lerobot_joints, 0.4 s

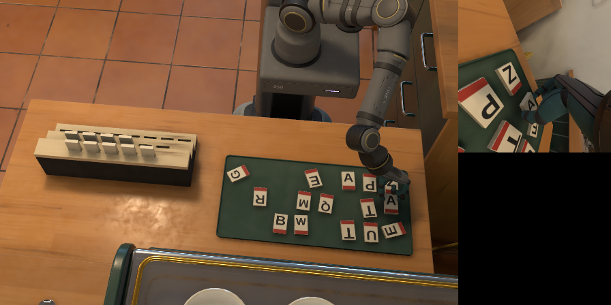R joints -71 62 -63 101 -66 -63 40, 507 269 37, 41 1 -91, -2 100 0, 17, tips 13 18 104, 13 60 105, 5 36 55. Torso joints 520. Base. Camera 1171 -79 1334, -51 -6 -86, -10 99 -1
{"j1.pos": -70.6, "j2.pos": 62.3, "j3.pos": -63.5, "j4.pos": 101.2, "j5.pos": -66.5, "j6.pos": -63.2, "j7.pos": 39.6, "grip.pos": 22, "thumb_x.pos": 12.7, "thumb_y.pos": 18.4, "thumb_z.pos": 104.3, "index_x.pos": 13.0, "index_y.pos": 60.2, "index_z.pos": 105.2, "middle_x.pos": 5.2, "middle_y.pos": 36.4, "middle_z.pos": 54.9, "t1.pos": 519.6, "forward.pos": 0.0, "left.pos": 0.0, "turn_left.pos": 0.0}

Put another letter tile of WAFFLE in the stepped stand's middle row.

{"j1.pos": -76.0, "j2.pos": 52.0, "j3.pos": -73.6, "j4.pos": 114.9, "j5.pos": -76.5, "j6.pos": -61.7, "j7.pos": 61.4, "grip.pos": 3, "thumb_x.pos": 13.7, "thumb_y.pos": 35.0, "thumb_z.pos": 100.7, "index_x.pos": 14.7, "index_y.pos": 44.5, "index_z.pos": 101.7, "middle_x.pos": 5.2, "middle_y.pos": 37.4, "middle_z.pos": 53.1, "t1.pos": 518.8, "forward.pos": 0.1, "left.pos": 0.1, "turn_left.pos": 0.0}
